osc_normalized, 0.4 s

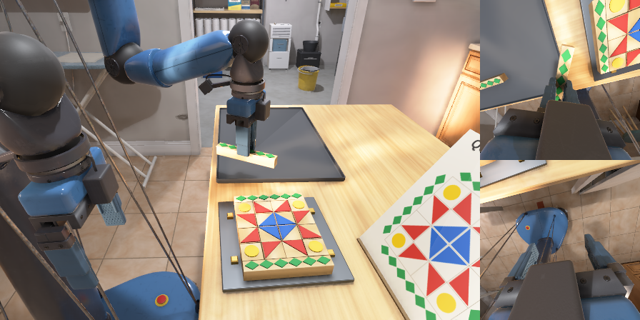R 171 -228 108, 10 0 -99, 0 -100 0, 94. L 375 71 91, 0 1 -100, -44 -90 -1, 19. Base. Camera 348 -501 406, 2 85 -52, 100 -2 1

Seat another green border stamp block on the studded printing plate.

[0.000, 0.000, 0.000, 0.000, 0.000, 0.000, -1.00, -0.064, -0.368, -0.002, 0.001, -0.003, -0.418, 0.83, 0.000, 0.000, 0.000]
